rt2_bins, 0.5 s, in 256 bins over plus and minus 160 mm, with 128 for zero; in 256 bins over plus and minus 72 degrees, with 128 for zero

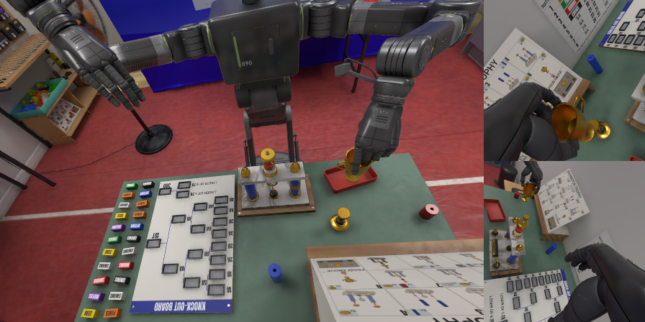R 399 -293 1370, 0 1 -100, 64 77 0, 96, tips 15 -12 123, 21 106 124, 4 106 125, -13 107 122, -28 104 102. L 497 225 1157, 0 0 -100, -90 44 0, 30, tips 15 -21 124, 15 -89 126, 6 -45 63, -10 -43 56, -22 -42 51. Base. Camera 828 28 1641, -59 -15 -80, -1 98 -18

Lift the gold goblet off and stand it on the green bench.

0 128 128 128 128 128 128 0 128 128 128 128 128 128 128 128 128 128 128 128 128 128 128 140 176 50 128 127 110 214 128 128 128 128 128 128 128 128 128 128 128 128 128 128 128 128 128 128
